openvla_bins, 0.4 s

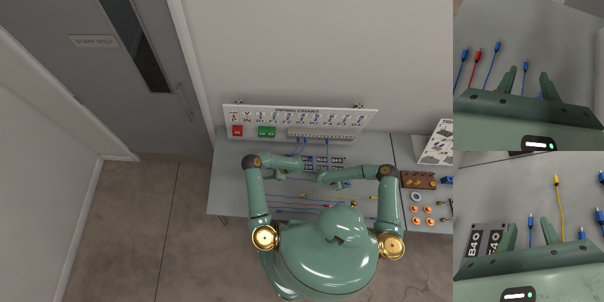R 673 172 1470, 81 17 55, 9 91 -41, 48. L 231 127 1490, -59 27 76, 8 -92 39, 48. Base. Camera 1520, -8 -40 -91

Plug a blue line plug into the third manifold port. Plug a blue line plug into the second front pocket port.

128 128 128 128 128 128 112 121 137 151 126 122 117 111 128 128 128
